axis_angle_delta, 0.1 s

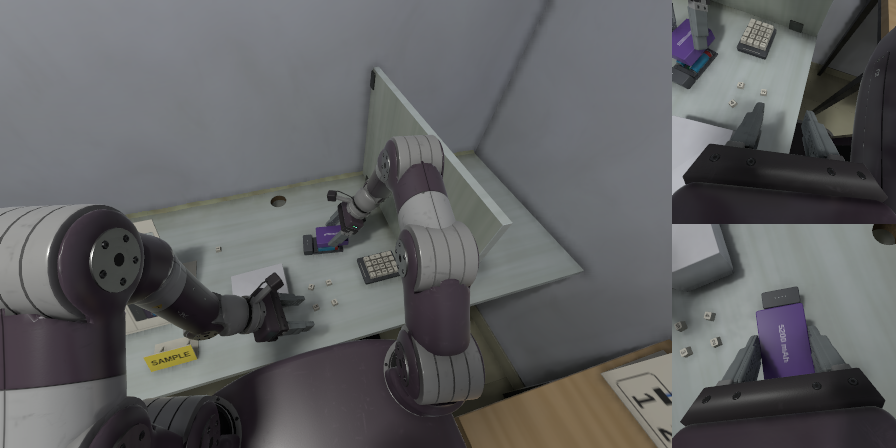R 509 -143 67, 9 55 -83, 99 -15 1, 65. L 249 -4 154, 9 -70 -71, -99 -14 1, 54. Base. Camera 15 -20 773, 59 -16 -79, -26 -96 0

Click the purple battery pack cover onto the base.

right position: 0.1 0.5 -0.9; rotation: 0.05 0.10 -0.99 0.5; gripper: 5.5
left position: 0.0 0.0 0.0
base: 0.0 0.0 0.0
